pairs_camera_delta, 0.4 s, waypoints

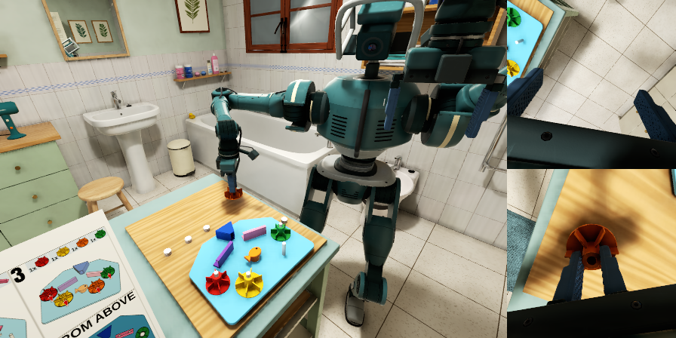R -72 62 832, 5 88 48, -8 48 -87, 21. L 302 -75 409, 4 88 48, 90 17 -39, 110. Base. Camera 527, -5 -88 -48

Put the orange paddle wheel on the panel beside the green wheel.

R: position x=+42 y=-2 z=-89 rotation rx=+0.2 ry=-0.1 rz=-0.1 grip=-21 | L: position x=+0 y=+0 z=+0
